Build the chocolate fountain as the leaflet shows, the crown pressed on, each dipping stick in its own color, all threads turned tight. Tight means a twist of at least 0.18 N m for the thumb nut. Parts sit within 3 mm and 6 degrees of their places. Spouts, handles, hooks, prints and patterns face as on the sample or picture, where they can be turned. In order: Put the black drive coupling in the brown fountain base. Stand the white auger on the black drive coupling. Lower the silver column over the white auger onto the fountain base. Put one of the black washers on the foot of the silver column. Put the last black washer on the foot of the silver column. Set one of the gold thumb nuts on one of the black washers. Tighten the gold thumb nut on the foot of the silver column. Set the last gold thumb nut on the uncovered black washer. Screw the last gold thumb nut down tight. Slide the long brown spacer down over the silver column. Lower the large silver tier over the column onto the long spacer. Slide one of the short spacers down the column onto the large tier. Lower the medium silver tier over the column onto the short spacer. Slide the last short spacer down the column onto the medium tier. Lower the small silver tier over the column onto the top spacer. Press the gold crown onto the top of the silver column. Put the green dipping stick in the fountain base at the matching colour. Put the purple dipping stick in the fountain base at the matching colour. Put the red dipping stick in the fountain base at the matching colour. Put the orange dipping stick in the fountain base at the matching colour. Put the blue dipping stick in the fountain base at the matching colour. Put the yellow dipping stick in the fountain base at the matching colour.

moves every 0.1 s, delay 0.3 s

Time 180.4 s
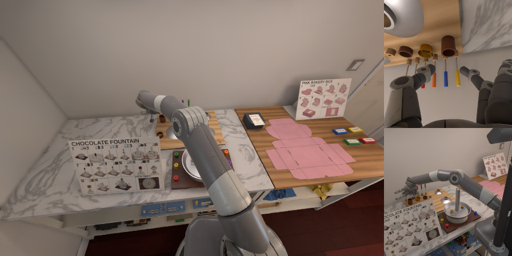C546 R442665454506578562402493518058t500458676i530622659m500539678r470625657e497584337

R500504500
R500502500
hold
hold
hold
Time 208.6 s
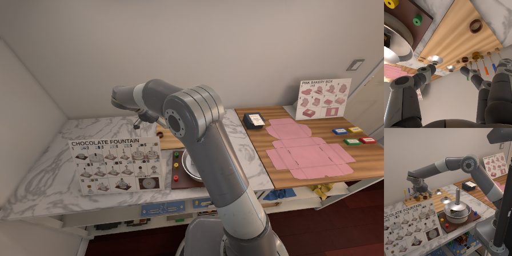C546 R458640400540583538432499574058t500459676i530618663m500540679r470624657e500549308

R479544523501496501500i500503497
R484540518501496501500
R489534514
R493525510
R496519506501499501500e499513507
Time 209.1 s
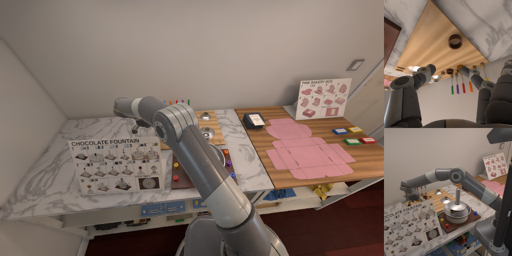C546 R444663415535584541426498568058t500459676i530625657m500540679r470624657e488569321

R498514502
R501511501
R501507501
R501505500
hold
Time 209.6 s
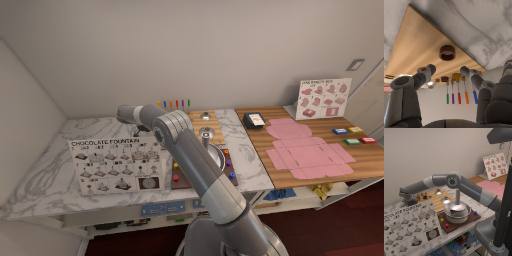C546 R441675419534584543425496566058t500459676i530625657m500540679r470624657e485580326

hold
hold
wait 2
R500504501
R500508501
R501513501
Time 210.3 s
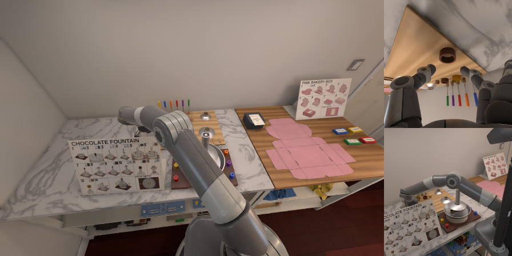C546 R441677419534584543425496566058t500459676i530625657m500540679r470624657e485580327

R501515501
R501514500
R501510500
R501506500
R501505500
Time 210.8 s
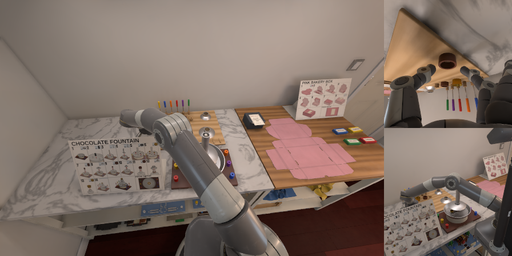C546 R441683419534584543425496566058t500459676i530625657m500540679r470624657e484583328

hold
R500502500
hold
hold
hold
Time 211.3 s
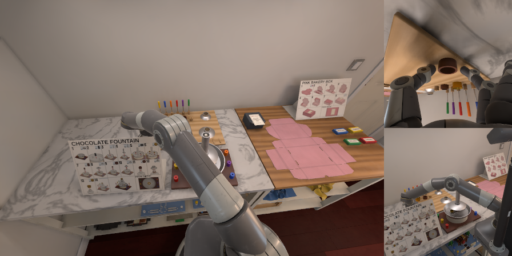C546 R442686419534584543425496566058t500459676i530625657m500540679r470624657e483585328

Rt500505500m500494500
hold
Rt500505500m500494499
Rt500506500m500494499
Rt500506500m500494500
Rt500506500m500495500
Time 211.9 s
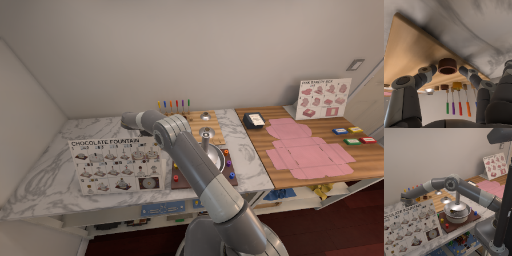C546 R442686419534584543425496566050t500462676i530625657m500536679r470624657e483585328

Rt500503499i500499501m500496499
Rt500506498i500495505m500489497r500495504
Rt500510496i500493506m500482494r500493506
Rt500511496i500493506m500482494r500492506
R500497500t500512497i500492506m500481495r500492506
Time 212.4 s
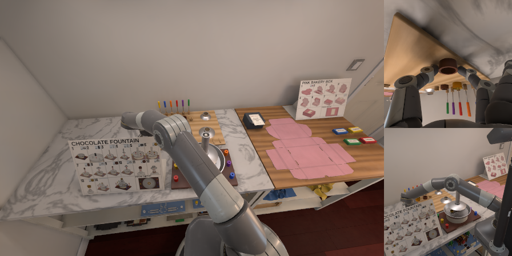C546 R442686419534584543425496566043t500466676i530624657m500532679r470624657e483585328

R500492500i500492506r500492506
R501485500i500492506r500492505
R502478499i500492505r500492505
R504469497i500492505m500481494r500492505
R508460493500501500500r500492505
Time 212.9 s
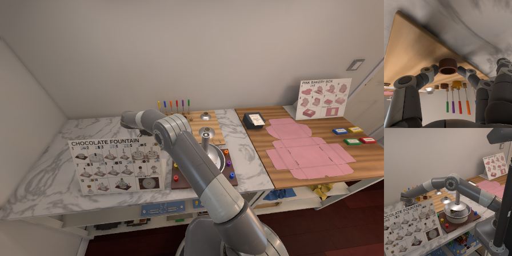C546 R442684419534584543425496566040t500467675i530613667m500531678r470612666e484585328

R514453489500503500500i500494503r500492504
R519450484500504500500r500491504
R524451479499504500500i500496502e522460483
R528453475499505500500i500495502r500496502e525460480
R532456474499506499500
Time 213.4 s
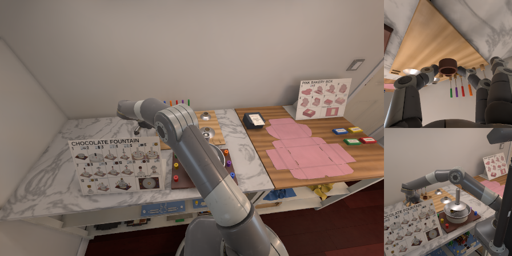C546 R446663416534584543427495568040t500467676i530602673m500531678r470600674e488571323

R533459472499507499500
R534462471499507500500i500497501
R536463470499507500500
R538465469499508499500
R538467468499508499500
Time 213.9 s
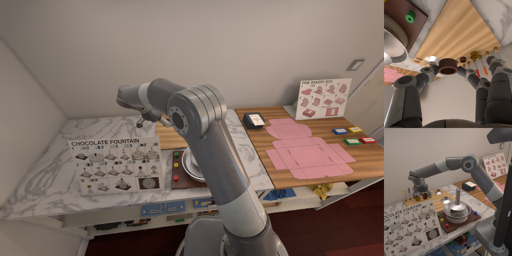C546 R463639401538584539434496575040t500467676i530596676m500531678r470595676e502549310

R538468468500508499500
R540469467500507499500
R541471466499506499500
R540473466499506499500
R540476466499505499500
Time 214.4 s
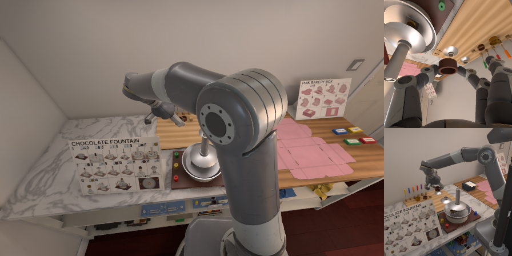C546 R484620384542584534444495583040t500467676i530594676m500531678r470594676e516534292

R541479465499504499500
R538485468499503499500
R530494475
R519504484500502499500
R509513493
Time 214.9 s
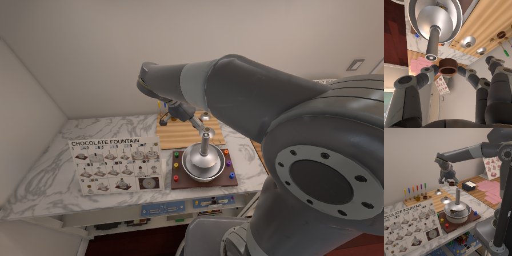C546 R506606364545584530451495587040t500467676i530594676m500531678r470594676e532526269

R503515498
R501512500499500500500
R500507500
R500504500
R500503500
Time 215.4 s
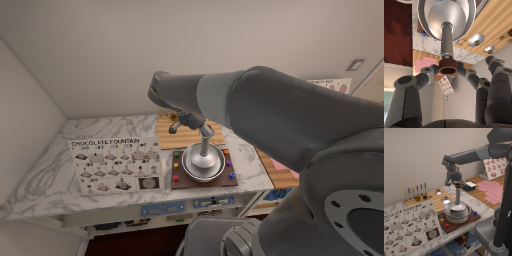C546 R514611358546584529452496588040t500467676i530594676m500531678r470594676e537525260

hold
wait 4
R500500499
R500501498501500500500
hold
R500502499
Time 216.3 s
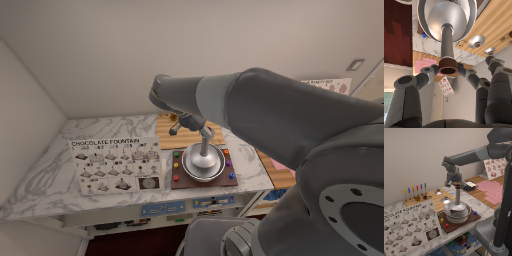C546 R514613358546584529452496588040t500467676i530594676m500531678r470594676e536525261

R500503500
R500504500
R500505500
R500505500
R501505500
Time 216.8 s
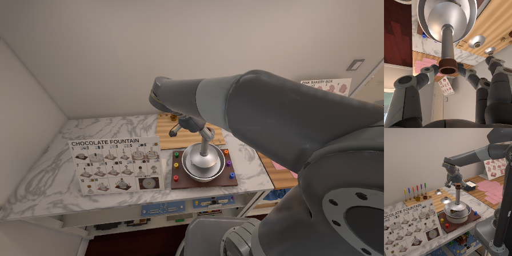C546 R514614358546584530452495588040t500467676i530594676m500531678r470594676e536525261

R501504500
R500502500
hold
hold
hold
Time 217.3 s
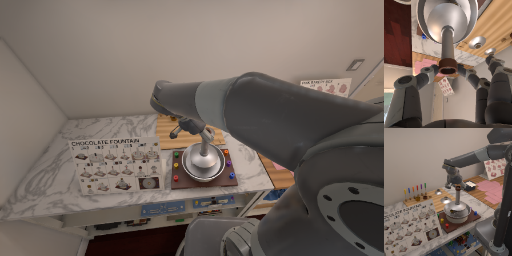C546 R514616358546584529452495588040t500467676i530594676m500531678r470594676e536525262

R500505500
R500511500
R500521500
R500529500
R500534500
R501537499
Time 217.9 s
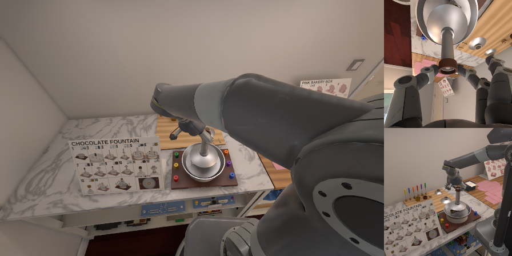C546 R514619358546584530452495588040t500467676i530594676m500531678r470594676e536525263

R501535500
R500530500
R500522499
R500515499
R500510500
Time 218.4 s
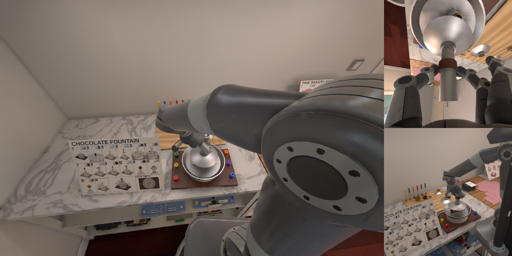C546 R514637358547583529452496588040t500467676i530594676m500531678r470594676e531526271

R500506500
R500504500500500501500
R500503500
hold
hold
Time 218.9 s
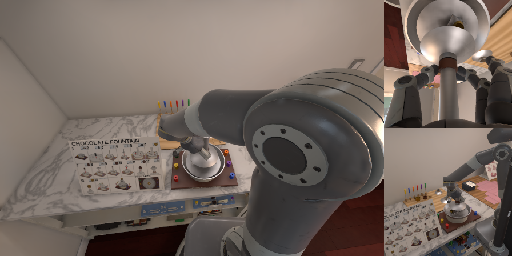C546 R514646358546584529452496588040t500467676i530594676m500531678r470594676e529527275

Rt500509498m500485496
Rt500503500m500495499
Rt500499500m500501500
Rt500498500m500502500
R499498499t500497500m500503500
R497494498t500496500m500504500
R494488496t500493500i500514493m500506500r500514493
R492483494t500495500i500517491r500517491
R496478497i500520488r500517490
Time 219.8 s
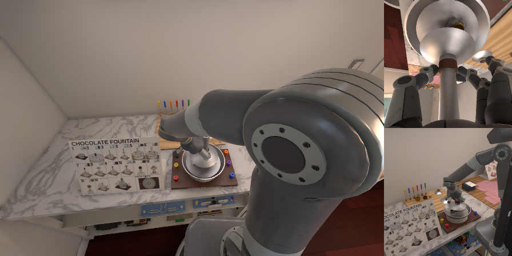C546 R514646357546584529452495588046t500465676i530594676m500534678r470594676e529527275

R503475502t500498500i500517488r500516489
R517475513i500513490r500513490
R528477524499500500500i500508493r500510492
R534482534499500501500i500505496
R536488542499500502500
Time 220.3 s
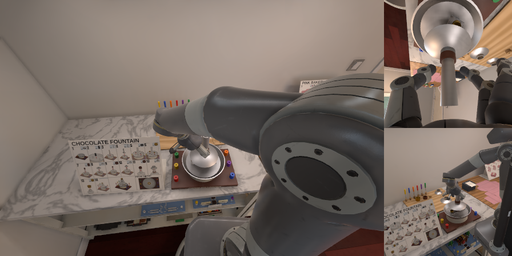C546 R512636356545584530452495588057t500459676i530616664m500539678r470614665e532526269

R531497548499500502500
R524506552499500502500r500501499
R514515553499500502500
R506521553499500502500
R499525553499500502500
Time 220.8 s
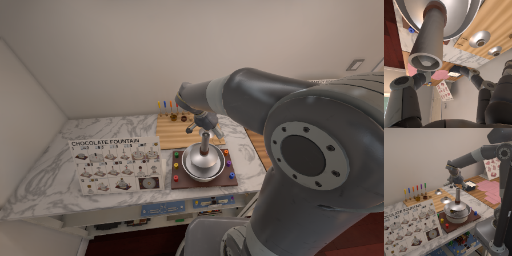C546 R529628376543586527452496588057t500459676i530625657m500539678r470624658e533526275

R493529551500499503500
R489533548500499503500
R486536544
R485541539500500502500
R486544533500500502500
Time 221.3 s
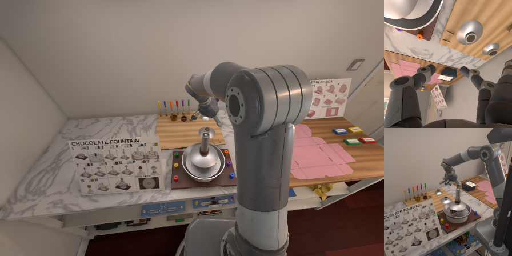C546 R532640405540589524453497588057t500459676i530625657m500539678r470625657e528536302

R490540523
R492535514501499501500
R494527507
R497520503
R499515501
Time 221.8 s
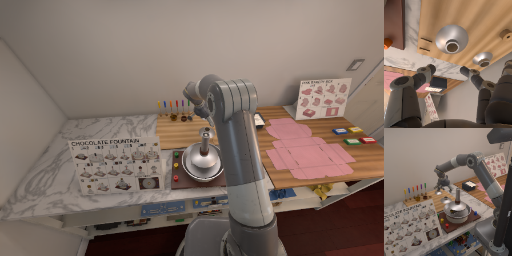C546 R526661425537590522454498589058t500459676i530625657m500539678r470625657e522553324

R500512500
R500508500
R500505500
hold
hold
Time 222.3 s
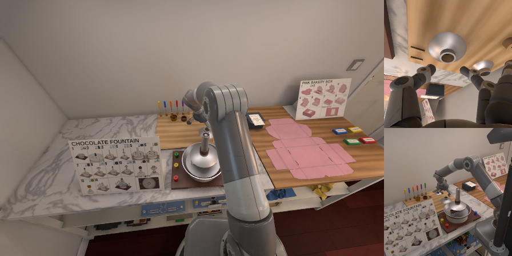C546 R525672427537590523453497588058t500459676i530625657m500539678r470625657e521559330

R500500500
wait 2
R501504500499500501500
R501509500
R502513501
R501515501
R501514501
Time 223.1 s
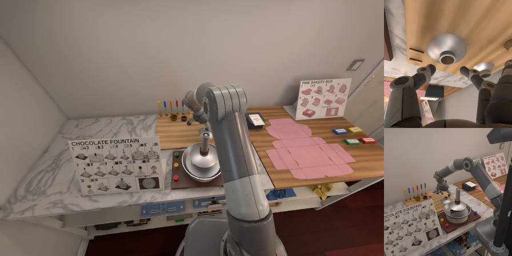C546 R525674428536591523453497588058t500459676i530625657m500539678r470625657e521560331

R501511501
R501506500
R500504500
R500503500
R500502500
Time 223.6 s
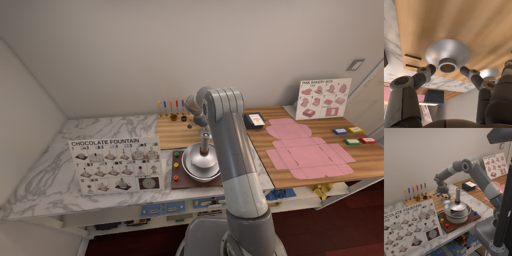C546 R526682428536591522453497588058t500459676i530625657m500539678r470625657e521563333

hold
hold
hold
Rt500505500m500495500
hold
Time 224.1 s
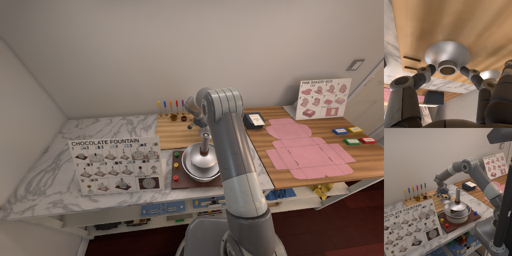C546 R525683428536591522453497588058t500459676i530625657m500539678r470625657e520564334

Rt500505500m500495500
Rt500505500m500495500
Rt500505500m500495500
Rt500505500m500495500
Rt500505500m500499500
Rt500503499i500499501m500495498r500500501
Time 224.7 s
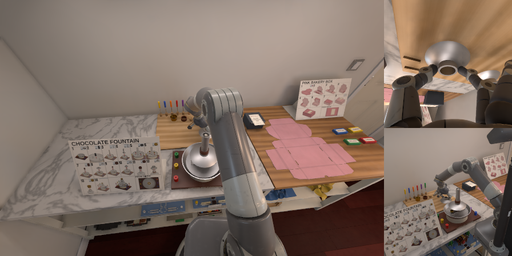C546 R526683428536591522453497588046t500464676i530625657m500533678r470625657e520564334

Rt500508498i500496504m500486496r500495505
Rt500512496i500493506m500477493r500493506
R501498500t500514496i500491507m500476493r500491508
R501493500t500515496i500490508r500492506
R500485499i500494505r500492506
R499478497i500497502r500492506
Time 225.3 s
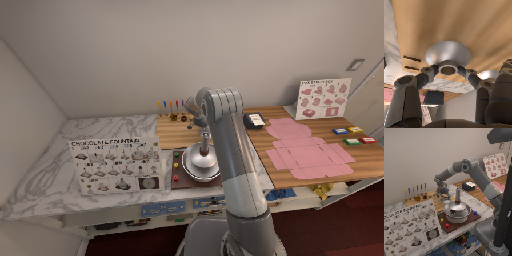C546 R525683428536591522453497588041t500467676i530621660m500531678r470621660e520564334

R498469492i500498501r500492505
R498460486i500498501
R497452481i500496502r500497502
R496449477i500495503r500495503
R495448474i500495503
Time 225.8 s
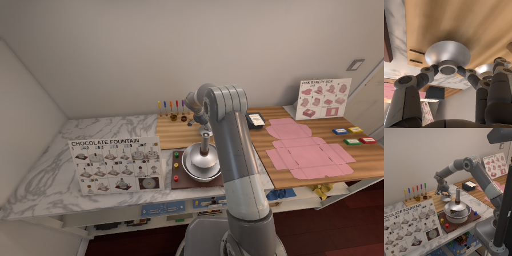C546 R525674426536591522453497588040t500467676i530609670m500530678r470609670e521558329

R495448471i500495503r500498501
R495450469r500499500
R495451468
R494452467r500498501
R493453464r500496502
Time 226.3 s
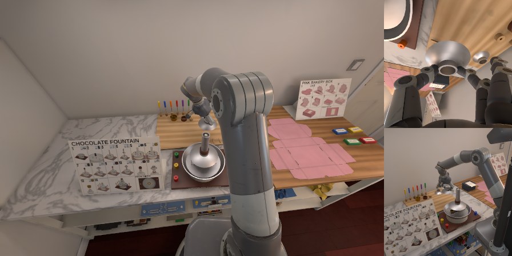C546 R523646413535591523452496588040t500467676i530603673m500530678r470602674e524542311

R493455462
R493457460
R493460458
R493463455r500498501
R492469453
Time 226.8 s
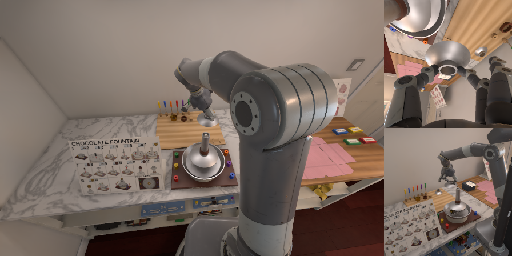C546 R520620394535591523453496588040t500467676i530601674m500530678r470599675e529530289

R491477451
R492489456
R494502466
R496512478
R498517490
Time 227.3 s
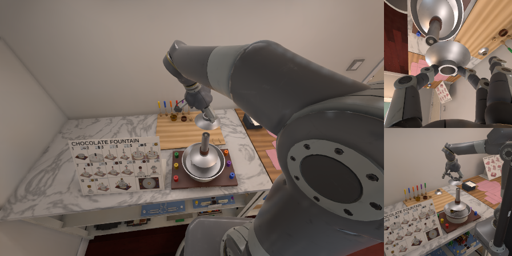C546 R516601369535591523453496588040t500467676i530601674m500530678r470597676e536525265

R499515497
R500511500
R500508500
R500505500
hold
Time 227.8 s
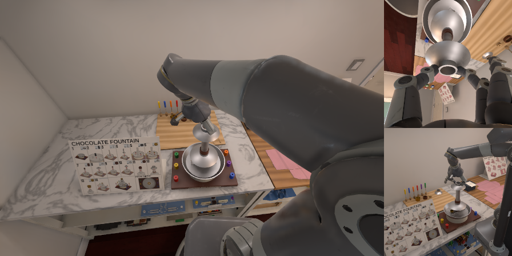C546 R514607358536591523453497588040t500467676i530601674m500530678r470597676e538525259

hold
hold
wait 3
R500501500499500500500
R500502499
R500503500499500500500
